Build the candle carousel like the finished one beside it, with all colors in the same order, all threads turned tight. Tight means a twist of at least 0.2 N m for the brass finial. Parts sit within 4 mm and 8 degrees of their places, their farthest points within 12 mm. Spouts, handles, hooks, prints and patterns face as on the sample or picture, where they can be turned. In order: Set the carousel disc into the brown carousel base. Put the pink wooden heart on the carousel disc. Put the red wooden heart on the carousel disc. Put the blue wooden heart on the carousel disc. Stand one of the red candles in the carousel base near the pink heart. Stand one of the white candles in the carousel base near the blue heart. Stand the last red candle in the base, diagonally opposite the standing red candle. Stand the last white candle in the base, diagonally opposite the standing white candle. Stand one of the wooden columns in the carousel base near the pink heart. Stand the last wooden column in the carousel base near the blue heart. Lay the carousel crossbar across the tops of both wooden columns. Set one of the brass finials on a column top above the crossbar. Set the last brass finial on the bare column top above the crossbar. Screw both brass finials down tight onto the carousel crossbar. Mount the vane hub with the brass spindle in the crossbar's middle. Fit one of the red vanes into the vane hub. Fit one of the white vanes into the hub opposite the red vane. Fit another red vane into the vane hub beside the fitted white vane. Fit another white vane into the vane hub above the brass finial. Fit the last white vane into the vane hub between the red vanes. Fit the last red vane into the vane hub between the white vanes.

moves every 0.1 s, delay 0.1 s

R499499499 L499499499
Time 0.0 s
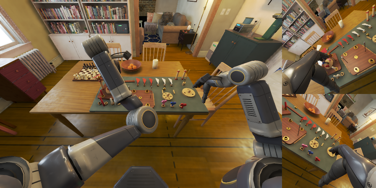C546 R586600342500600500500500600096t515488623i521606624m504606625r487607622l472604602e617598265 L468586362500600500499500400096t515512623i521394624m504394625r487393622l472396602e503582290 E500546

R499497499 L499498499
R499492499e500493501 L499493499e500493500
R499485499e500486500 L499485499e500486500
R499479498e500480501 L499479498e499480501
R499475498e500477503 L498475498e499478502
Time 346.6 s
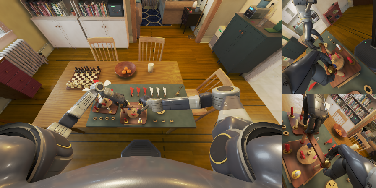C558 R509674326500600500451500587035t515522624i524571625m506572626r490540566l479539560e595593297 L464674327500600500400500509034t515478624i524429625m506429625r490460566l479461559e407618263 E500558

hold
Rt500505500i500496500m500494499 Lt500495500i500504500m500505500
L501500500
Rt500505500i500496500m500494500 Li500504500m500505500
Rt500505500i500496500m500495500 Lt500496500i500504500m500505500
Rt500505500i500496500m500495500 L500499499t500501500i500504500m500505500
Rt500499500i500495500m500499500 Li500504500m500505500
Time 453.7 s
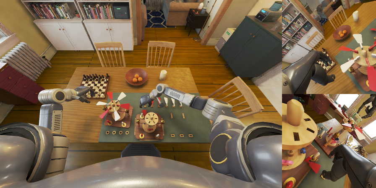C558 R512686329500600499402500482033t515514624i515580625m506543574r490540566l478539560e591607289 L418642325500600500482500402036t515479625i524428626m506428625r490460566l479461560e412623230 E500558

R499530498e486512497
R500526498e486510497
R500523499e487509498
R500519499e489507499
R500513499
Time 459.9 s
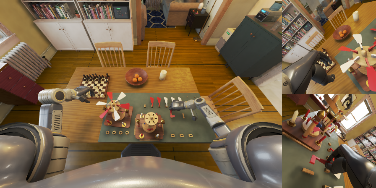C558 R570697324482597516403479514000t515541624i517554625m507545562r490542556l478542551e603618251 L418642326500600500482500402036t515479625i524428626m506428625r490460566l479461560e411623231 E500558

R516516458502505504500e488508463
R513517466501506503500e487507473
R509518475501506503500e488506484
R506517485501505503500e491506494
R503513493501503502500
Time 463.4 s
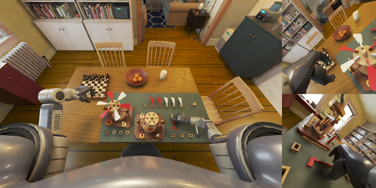C558 R578711307467592520411462527036t515513624i515584625m506543574r490540566l479539559e596624242 L418642326500600500482500402036t515479625i524428626m506428625r490460566l479461560e412623231 E500558

R502503498495500492500t500477498
R502502498495499491500
R501501499494499490500t501484498
R500500499494500489500t501490498e509493495
R499498500494500489500t500507501
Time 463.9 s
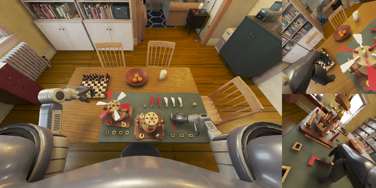C558 R577711306482598510406480529056t516493623i515584625m506543574r491540566l479539559e597623237 L418642326500600500482500402036t515479625i524428626m506428625r490460566l479461560e411623231 E500558

R498498500494499490500t499515502
R497498501495499491500t499515502
R498498501495500492500
R499498500497500495500
hold
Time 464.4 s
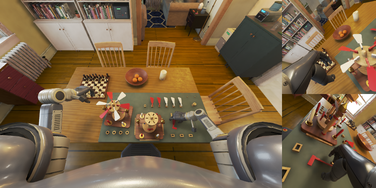C558 R577711306499600500404500530041t515508625i515584625m506543574r491540566l479539559e602619238 L418642326500600500482500402036t515479625i524428626m506428625r490460566l479461560e411623231 E500558

hold
hold
R508498497
R516495496
R518495496
R515496497
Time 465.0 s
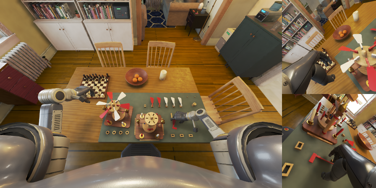C558 R581710306500600500404500529040t515509625i515584625m506543574r491540566l479539559e603618237 L418642326500600500482500402036t515479625i524428626m506428625r490460566l479461560e411623231 E500558

R510498498
R506499500
R504499500
R505500500
R505500500
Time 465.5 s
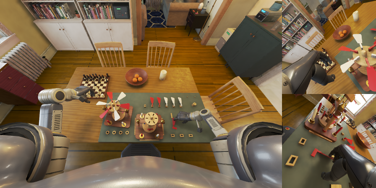C558 R586709305500600500404500529040t515509625i515584625m506543574r491540566l479539559e604617237 L418642326500600500482500402036t515479625i524428626m506428625r490460566l479461560e411623231 E500558

R505500500
R505501500
R505502500
R505502501
R504502500
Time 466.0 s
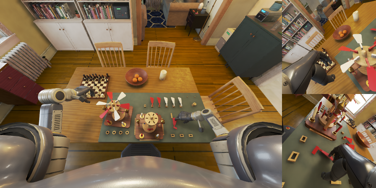C558 R589709306500600500404500529040t515509625i515584625m506543574r491540566l479539559e604617239 L418642326500600500482500402036t515479625i524428626m506428625r490460566l479461560e411623231 E500558

R504502500
R504503500
R504503500
R503503500
R503504499
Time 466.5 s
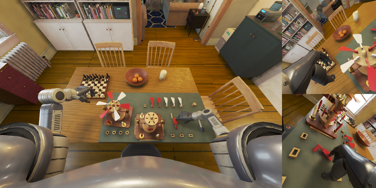C558 R591711306500600500404500529040t515509625i515584625m506543574r491540566l479539559e604617241 L418642326500600500482500402036t515479625i524428626m506428625r490460566l479461560e411623231 E500558

R503504499
R502503499i501500500
hold
R500499499
R499494498
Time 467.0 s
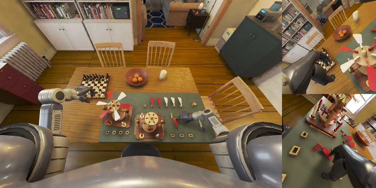C558 R593712307499600500404499530040t515509625i515585625m506543574r491540566l479539559e604618242 L418642326500600500482500402036t515479625i524428626m506428625r490460566l479461560e411623231 E500558

R495487496e506495490
R491483493
R486483490
R484486488
R489491492
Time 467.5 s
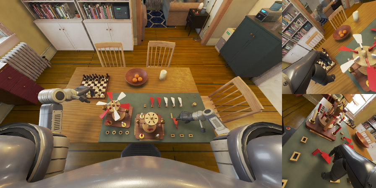C558 R589706304500600500404500529040t515509625i515584625m506543574r491540566l479539559e606616235 L418642326500600500482500402036t515479625i524428626m506428625r490460566l479461560e411623231 E500558

R496497497
hold
hold
hold
Rt500498500i501503501m500500504
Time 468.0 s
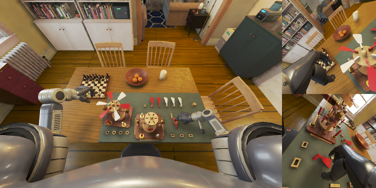C558 R586704302500600500404500529040t515509625i515584625m506543574r491540566l479539559e605616232 L418642326500600500482500402036t515479625i524428626m506428625r490460566l479461560e411623231 E500558

Rt500491500i503510501m499505522
Rt500484500i505514501m499527543
Rt500482498i506517498m500552543
Rt500488498i505511498m501554525
Rm501532506
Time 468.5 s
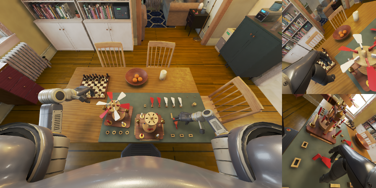C558 R586704302500600500404500529077t515494625i521601626m505570619r491540566l479539559e605616232 L418642326500600500482500402036t515479625i524428626m506428625r490460566l479461560e411623231 E500558

Rm501515499
hold
R499499499500500499500t500504501i500496501m500496500
R498499497498499497500t500512501i500488501m500487500
R497499496495497495500t500514501i500486501m500487500
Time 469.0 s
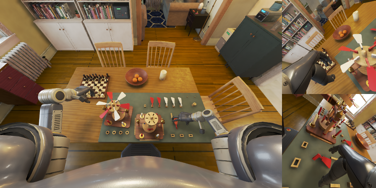C558 R586704302500600500404500529096t515489623i523604625m506604625r491540566l479539559e605615232 L418642326500600500482500402036t515479625i524428626m506428625r490460566l479461560e411623231 E500558

R495500496493496493500t500513500i500489500m500488500
R493501495491495491500t500512500i500489500m500488500
R491502494490494490500t500513500i500489500m500488500
R491503494489494489500t500513500i500489500m500488500e509492525
R492503494490495489500t500511500i500489500m500488500
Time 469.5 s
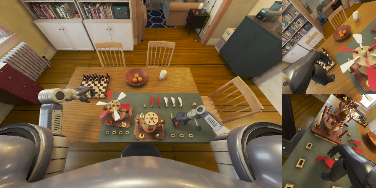C558 R583704299515598486404518520058t515510624i523583626m506582625r491540566l479539559e609613238 L418642326500600500482500402036t515479625i524428626m506428625r490460566l479461560e411623231 E500558

R492504495490495490500t500509500i500495500m500495500
R493506495491496490500t500502500i500494500m500496500
R493506495491496491500t500503500
R493506495492496492500t500502499i500497499m500497499
R495506496493496493500t500502500i500499500m500499500
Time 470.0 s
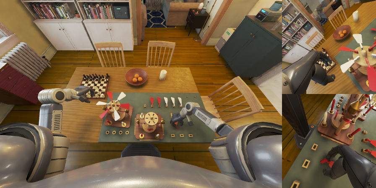C558 R580706296535589471408538507035t515522624i523571626m506571625r491540566l479539559e610611252 L418642326500600500482500402036t515479625i524428626m506428625r490460566l479461560e411623231 E500558

R496505497495497495500
R497504497497498497500
hold
hold
R500499499500500500500
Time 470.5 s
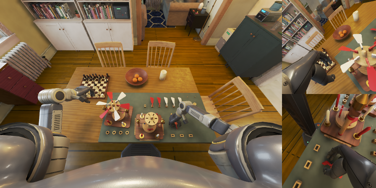C558 R579709295544583465411546499032t515523624i523571626m506570625r491540566l479539559e607612259 L418642326500600500482500402036t515479625i524428626m506428625r490460566l479461560e411623231 E500558

hold
R500500500t500504500i500495500m500496500
Rt500505500i500494500m500495500
R499501499t500505500i500494500m500495500
R500501499t500505500i500494500m500495500
R500501499t500504500i500494500m500495500
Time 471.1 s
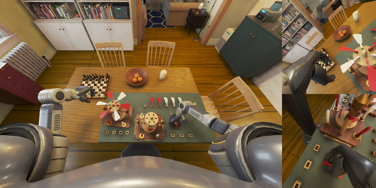C558 R578709295544583465411546499022t515528624i523565626m506565625r491540566l479539559e607612259 L418642326500600500482500402036t515479625i524428626m506428625r490460566l479461560e411623231 E500558

R500501500500500501500t500504500i500493500m500495500
Rt500504500i500493500m500495500
Rt500505500i500493499m500495500
Rt500505500i500494499m500495500
Rt500505500m500495500
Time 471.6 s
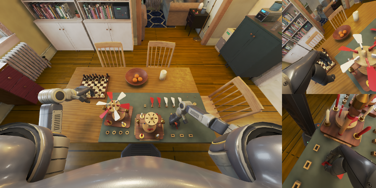C558 R578710295543583465411545498007t515535625i523554626m506557625r491540566l479539559e607613260 L418642326500600500482500402036t515479625i524428626m506428625r490460566l479461560e411623231 E500558

Rt499500500i500499500m500495500
Rt500507497i499496498m500498498r500500499
Rt501514495i498493497m500496497r500500497l500501498
Rt502520493i498491497m499494496l500500497
Rt502518494i498491497r500500497l501500497
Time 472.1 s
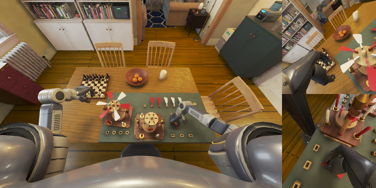C558 R578710295543583465411545498002t515536624i524553625m506554625r491540565l479539559e607613260 L418642326500600500482500402036t515479625i524428626m506428625r490460566l479461560e411623231 E500558

Rr500500497l501500498
Rr500500497l501501498
R500497499i497490496r500500497l500500498
R500494499
R500491499r499500497l500500498
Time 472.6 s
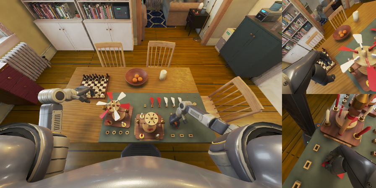C558 R578709295543583465411545498001t515537624i524553626m505554625r491540560l479540554e607612259 L418642326500600500482500402036t515479625i524428626m506428625r490460566l479461560e411623231 E500558

R500489498
R500486498
R500485499r500501499l500501499
R500490500
hold
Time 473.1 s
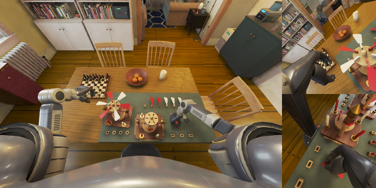C558 R578703295543583465411546499001t515537624i523553626m505554625r490540558l479540552e610610258 L418642326500600500482500402036t515479625i524428626m506428625r490460566l479461560e411623231 E500558

Rr500501499l500501499
R500500499
R499498499
R497490500502497501500r500502499
R495480503504494502500e510489498
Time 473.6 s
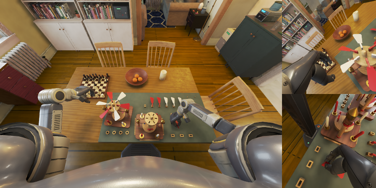C558 R578701295543583466411545498001t515537624i523553626m505554625r490541556l478541551e610610258 L418642326500600500482500402036t515479625i524428626m506428625r490460566l479461560e411623231 E500558

R488470508506493502500
R481464513507492503500
R476460517507491503500
R473459519506492503500
R471459519506492503500
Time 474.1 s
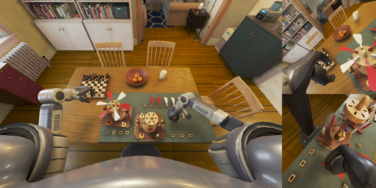C558 R569683303543589482410542490001t515537624i523553626m505554625r490543556l478541551e614604259 L418642326500600500482500402036t515479625i524428626m506428625r490460566l479461560e411623231 E500558

R470459519506492503500e499489523
R468459516507491504500e497489525
R466460513507491504500e495491524
R462463507507492503500e492493525
R459466501506492503500
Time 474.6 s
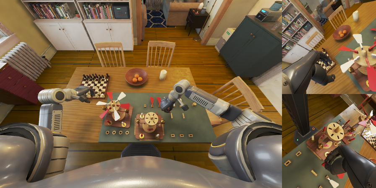C558 R551661313538592500409538480001t515537624i523553626m505554625r490543556l478541551e613599271 L418642326500600500482500402036t515479625i524428626m506428625r490460566l479461560e411623231 E500558

R457470494506492503500
R455475487507492503500
R455480481507492503500
R457485477506492504500
R463492479506491504500
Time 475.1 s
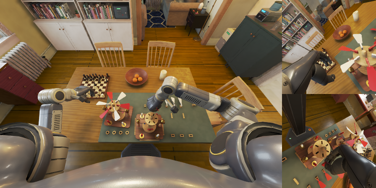C558 R527647307532593517411536471001t515537624i523553626m505554625r490543556l478541551e606598284 L418642326500600500482500402036t515479625i524428626m506428625r490460566l479461560e411623231 E500558

R471499483507492504500e485503512
R482507488506493503500
R492511493505494503500
R498512496503496502500
R500510498
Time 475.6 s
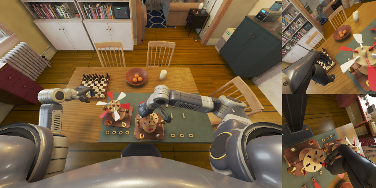C558 R515649302524592531414534463001t515537624i523553626m505554625r490543556l478541551e599600288 L418642326500600500482500402036t515479625i524428626m506428625r490460566l479461560e411623231 E500558

R501506499
hold
hold
hold
R500503499t502518493i498488494
R500506499t502519493
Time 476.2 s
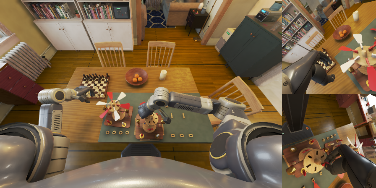C558 R515652302523592531414534462001t515537624i523553626m505554625r490543556l478541551e600601287 L418642326500600500482500402036t515479625i524428626m506428625r490460566l479461560e411623231 E500558

R500505499m500492496
R500502499i497489496
R500501498
R500500497500499500500
R500500496500498500500
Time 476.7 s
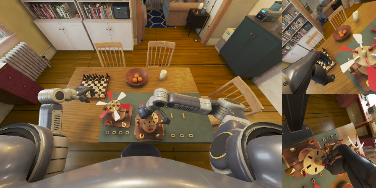C558 R514654301523592531414534462001t515537624i525552625m506554625r490543556l478541551e599602287 L418642326500600500482500402036t515479625i524428626m506428625r490460566l479461560e411623231 E500558

R501500496500496500500
R502499496499496501500
R502499497498497502500t504520492i496489495
R503499499496497504500
R504499501493498507500
